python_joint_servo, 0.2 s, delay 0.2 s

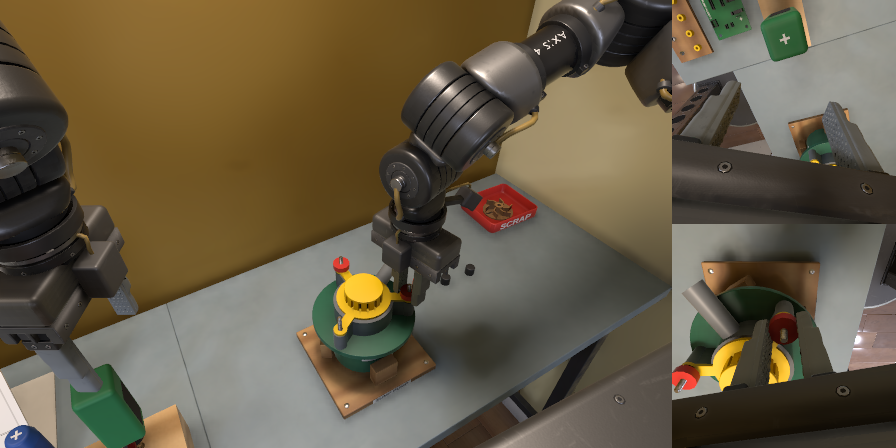R joints 122 3 -103 113 -67 25 94, 409 -14 957, 0 0 -100, -95 -31 0, 23. L joints 157 45 -129 123 -80 44 40, 385 345 1094, 0 0 -100, 90 -43 0, 74. Torso joints 628. Camera 70 231 1432, 71 -29 -65, -41 -91 -4
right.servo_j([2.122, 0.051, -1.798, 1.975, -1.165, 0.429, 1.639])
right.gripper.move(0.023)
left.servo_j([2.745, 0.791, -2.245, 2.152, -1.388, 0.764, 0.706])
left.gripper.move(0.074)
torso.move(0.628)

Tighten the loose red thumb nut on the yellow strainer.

right.servo_j([2.123, 0.050, -1.799, 1.975, -1.163, 0.430, 1.630])
right.gripper.move(0.036)
